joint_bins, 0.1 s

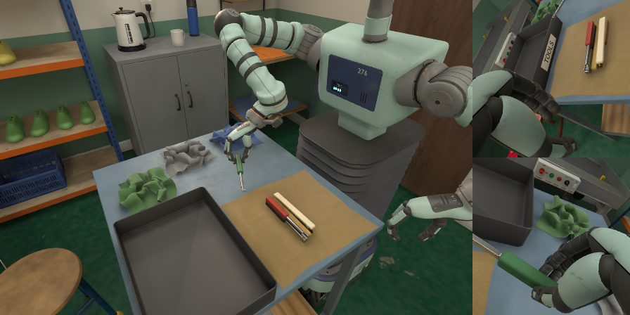R joints 112 41 -104 116 -151 89 -63, 503 -34 106, 13 24 -96, 88 -47 0, 11, tips 12 28 104, 18 51 105, 4 52 105. L joints -3 77 28 117 126 -88 1, 397 391 164, 1 -1 -100, -70 71 -1, 31, tips 13 -18 104, 17 -61 106, 4 -61 106. Torso joints 201. Base. Camera 829 481 576, -42 -68 -60, -85 53 -1

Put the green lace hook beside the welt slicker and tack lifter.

128 122 129 127 126 124 126 0 128 130 127 128 127 127 128 127 128 128 128 128 128 128 128 128 97 128 128 128 128 128 128 128 128 128 128 128 128 128
